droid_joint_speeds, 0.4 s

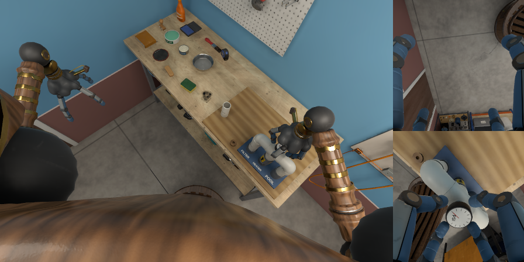R joints 105 34 -117 129 31 -109 154, 424 -308 283, 0 0 -100, -60 -80 0, 59, tips 0 -40 179, 39 0 179, 0 39 179, -40 -1 178. L joints -80 -45 99 98 45 -102 79, 467 667 307, 0 0 -100, 0 -100 0, 195, tips 0 110 179, 110 0 179, 0 -110 179, -110 0 179. Torso joints 772. Base. Camera 91 15 1092, 38 8 -92, 20 -98 0

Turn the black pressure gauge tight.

[-0.40, 0.51, -0.02, 0.00, 0.37, 0.36, -1.33, 0.70, 0.000, 0.000, 0.000, 0.000, 0.000, 0.000, 0.000, 0.000, 0.000, 0.000, 0.000, 0.000, 0.00, 0.00, 0.00, -0.01, 0.00, 0.01, 0.00, 0.00, 0.000, 0.000, 0.000, 0.000, 0.000, 0.000, 0.000, 0.000, 0.000, 0.000, 0.000, 0.000, 0.002, 0.000, 0.000, 0.000]
